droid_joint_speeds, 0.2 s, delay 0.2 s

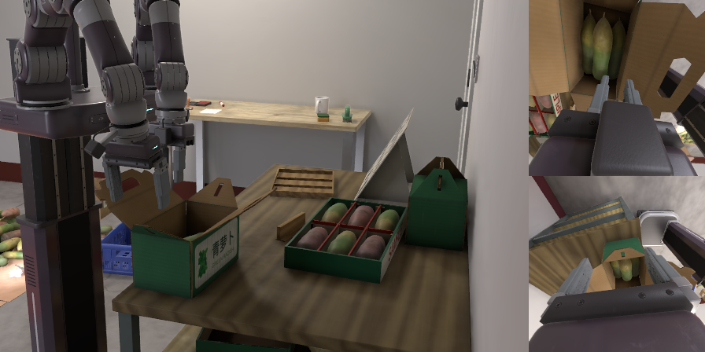R joints 22 37 30 66 10 52 -129, 498 -332 243, -3 17 -99, -98 -18 0, 94. L joints -42 39 21 85 4 32 -41, 395 -123 221, 2 -7 -100, -98 -18 -1, 30. Torso joints 950. Base. Camera 1285 -1144 599, -51 82 -27, 85 53 2

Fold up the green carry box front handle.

[-0.38, 0.54, -0.24, -0.50, -0.13, 0.00, 0.48, 0.00, -0.45, -0.58, 0.22, 0.65, 0.14, -0.42, 0.31, 0.78, 0.000, 0.000, 0.000, 0.00]
